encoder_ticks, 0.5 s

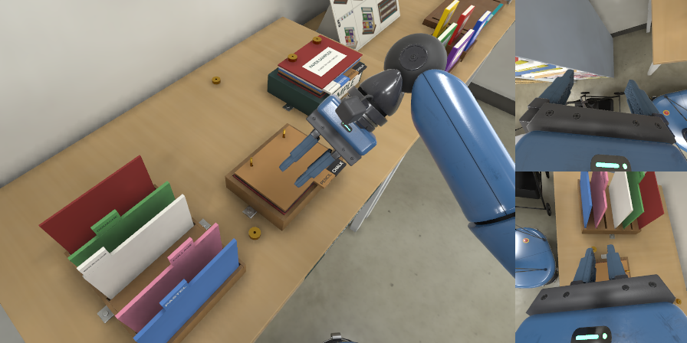R joints 36 -8 121 47 -103 75, 419 -267 192, 46 54 -70, 88 -22 41, 24. L joints 17 -20 143 0 -83 128, 405 316 241, 62 19 -76, -40 -76 -51, 94. Torso joints 807. Base. Camera 342 40 611, 25 -54 -81, -90 -44 2
2459,1957,3429,2581,874,2896,24,2241,1819,3679,2044,1102,3500,94,807,0,0,2048

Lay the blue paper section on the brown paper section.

2205,2046,3406,2508,818,3257,24,2241,1820,3679,2045,1102,3500,94,807,0,0,2048
